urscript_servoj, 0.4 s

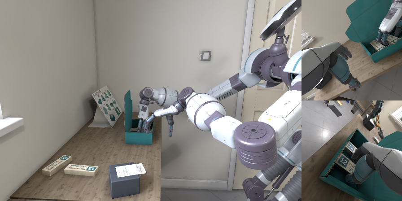R joints 67 35 -27 79 71 -83 -72, 811 -292 809, 20 -10 -97, 10 99 -9, 56, tips 22 19 154, 30 95 155, 5 96 155. L joints 89 33 -75 117 24 -84 72, 712 -18 906, 17 -2 -99, -98 10 -17, 101, tips 21 3 154, 30 -118 155, 6 -118 155. Torso joints 441. Base. Camera 794 1027 1333, -3 -97 -24, -100 3 1
servoj([1.1652, 0.6176, -0.4700, 1.3836, 1.2453, -1.4416, -1.2556]) # right
rq_move(135) # right
set_thumb([0.022, 0.019, 0.154]) # right
set_index([0.030, 0.095, 0.155]) # right
set_middle([0.005, 0.096, 0.155]) # right
servoj([1.5469, 0.5763, -1.3145, 2.0340, 0.4163, -1.4592, 1.2542]) # left
rq_move(39) # left
set_thumb([0.021, 0.003, 0.154]) # left
set_index([0.030, -0.118, 0.155]) # left
set_middle([0.006, -0.118, 0.155]) # left
set_torso([0.441])
set_base([0.000, 0.000, 0.0000])

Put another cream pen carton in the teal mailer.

servoj([1.1652, 0.6172, -0.4706, 1.3834, 1.2443, -1.4411, -1.2557]) # right
rq_move(118) # right
set_thumb([0.022, 0.017, 0.154]) # right
set_index([0.030, 0.104, 0.155]) # right
set_middle([0.006, 0.100, 0.154]) # right
set_middle([0.006, -0.118, 0.154]) # left
set_base([0.000, 0.000, -0.0001])
